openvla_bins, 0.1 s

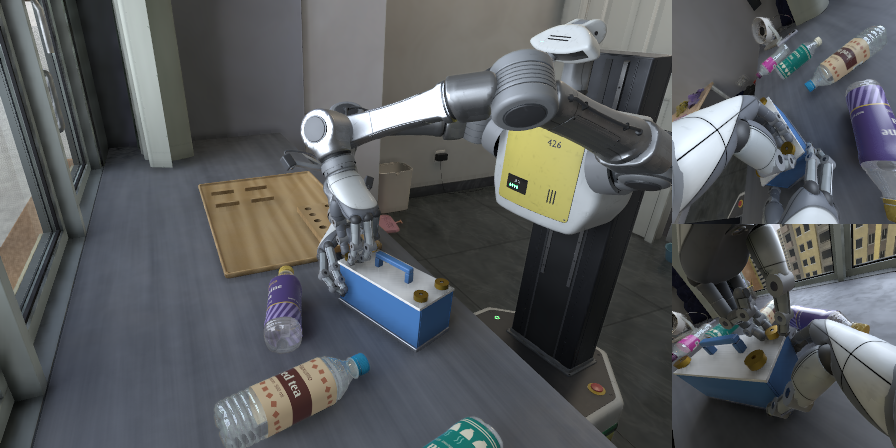R 48 106 890, 53 79 -31, -76 28 -58, 84, tips 10 1 134, 26 104 137, 8 99 136, -11 46 60. L 28 53 843, 1 90 43, -54 -36 76, 20, tips 16 -32 134, 26 -67 136, 7 -69 136, -11 -43 71. Base. Camera 521, 0 -90 -43

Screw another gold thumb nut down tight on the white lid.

128 128 128 128 128 128 170 128 128 128 128 128 128 128 128 128 128 128 128 128 128 128 128 128 128 6 128 125 128 128 130 128 128 130 128 128 128 128 128 128 128
